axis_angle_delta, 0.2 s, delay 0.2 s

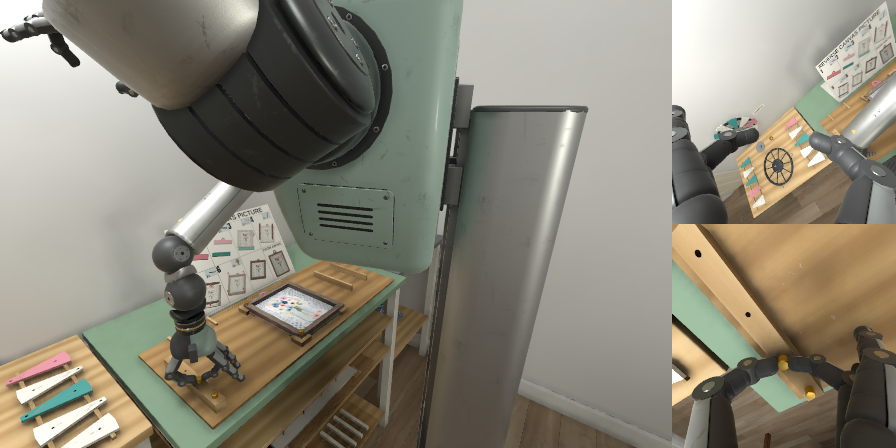R 425 -23 38, 1 -1 -100, -76 -65 0, 8, tips 0 -14 128, 23 83 143, 0 11 130, -23 87 141. L 499 14 666, 68 -35 -65, -73 -45 -52, 53, tips 0 36 132, 23 -103 129, 0 -34 134, -23 -102 129. Base. Camera -32 434 611, 28 -91 -32, -95 -30 2

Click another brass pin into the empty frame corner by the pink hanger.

right position: 0.0 -1.9 3.4; rotation: -0.01 0.03 -1.00 1.0; gripper: 0.0; thumb: 0.0 0.4 -0.2; index: 0.0 -0.5 0.2; middle: 0.0 -0.7 -0.3; ring: 0.0 0.2 -0.1
left position: 0.0 0.0 0.0; gripper: 5.3; thumb: 0.0 0.0 0.0; index: 0.0 0.1 0.1; middle: 0.0 0.0 0.0; ring: 0.0 0.0 0.0
base: 0.0 0.0 0.0
